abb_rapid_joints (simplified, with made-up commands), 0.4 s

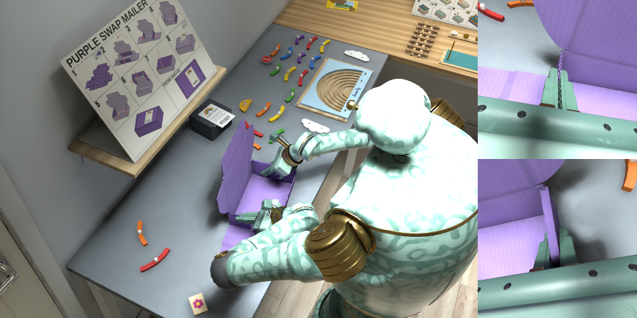R joints 35 33 -57 111 40 -80 64, 493 -107 31, 58 22 -79, 36 -93 0, 8. L joints 54 21 -104 113 44 -149 173, 424 108 57, 85 30 -43, 34 -94 1, 2. Torso joints 336. Base. Camera -126 763 1272, 43 -51 -74, -77 -64 -1
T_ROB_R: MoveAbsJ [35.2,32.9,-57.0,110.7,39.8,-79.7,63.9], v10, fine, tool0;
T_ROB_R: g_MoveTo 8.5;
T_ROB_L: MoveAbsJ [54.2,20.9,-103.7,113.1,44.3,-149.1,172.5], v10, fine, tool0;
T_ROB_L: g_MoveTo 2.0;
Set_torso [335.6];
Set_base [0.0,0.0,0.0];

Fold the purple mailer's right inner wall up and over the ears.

T_ROB_R: MoveAbsJ [34.7,32.1,-57.9,108.6,37.3,-78.3,62.7], v30, fine, tool0;
T_ROB_R: g_MoveTo 5.5;
T_ROB_L: MoveAbsJ [54.2,20.7,-104.2,112.0,43.8,-149.1,172.7], v20, fine, tool0;
T_ROB_L: g_MoveTo 0.0;
